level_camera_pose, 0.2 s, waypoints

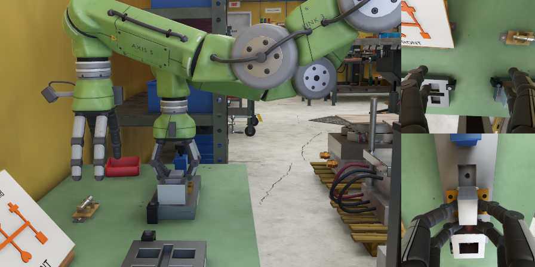R -60 293 1030, 0 100 -1, 100 0 -6, 24, tips 18 -20 147, 18 20 147, -18 15 145, -18 -15 145. L -185 201 821, 0 100 0, 3 0 100, 126, tips 18 74 147, 18 -74 147, -18 -74 147, -18 74 147. Base. Camera 353, 0 18 98, 100 2 0
R485573508500600499600500494024t500500500i500500500m500500500r500500500 L454550455500600500503500600126t500500500i500500500m500500500r500500500 B500500500

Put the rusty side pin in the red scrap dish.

R485573508500600499600500494007t500534480i500455470m500461473r500540472
